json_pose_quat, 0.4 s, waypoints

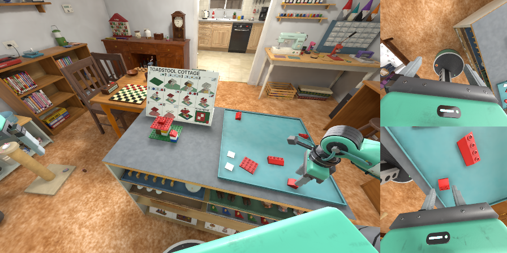R 286 -477 64, 0 0 -100, 70 -72 0, 43. L 416 379 265, -1 0 -100, 39 -92 0, 110. Base. Camera 133 -18 561, 71 -16 -68, -22 -98 0
{"right": {"position": [0.286, -0.477, 0.064], "rotation": [0.001, -0.926, -0.377, 0.000], "gripper": 0.043}, "left": {"position": [0.416, 0.379, 0.265], "rotation": [0.002, -0.980, -0.198, 0.003], "gripper": 0.110}, "base": [0.000, 0.000, 0.000]}

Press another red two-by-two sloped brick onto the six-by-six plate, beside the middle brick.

{"right": {"position": [0.286, -0.476, 0.041]}, "left": {"position": [0.416, 0.378, 0.265]}}
